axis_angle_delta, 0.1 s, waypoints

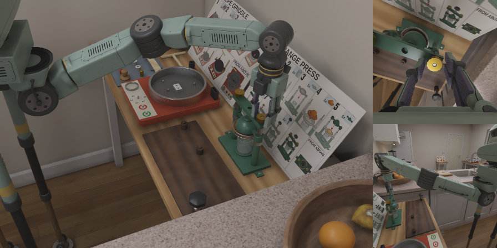R 860 -137 211, 0 0 -100, 61 -79 0, 41. Base. Camera 529 -994 947, 10 75 -65, 99 -12 1

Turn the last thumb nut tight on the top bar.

position: 0.0 0.0 0.0; rotation: 0.00 0.00 1.00 15.2
base: -0.1 0.0 0.0
